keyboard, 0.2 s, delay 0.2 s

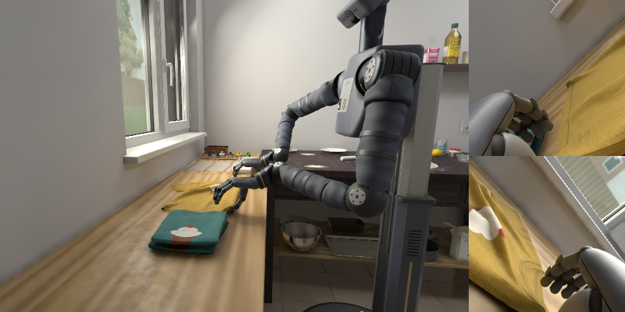R 33 326 1237, -43 86 26, -87 -47 12, 46, tips 15 17 124, 21 77 126, 4 77 125, -13 78 121, -28 80 109. L -31 323 873, -51 84 -17, 85 52 -2, 46, tips 15 -16 124, 21 -77 125, 4 -77 125, -12 -78 122, -28 -80 109. Base. Camera 1206, 0 17 99, 100 0 0

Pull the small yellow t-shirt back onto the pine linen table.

R> d5 r3 s1 z5 L> d5 r3 s2
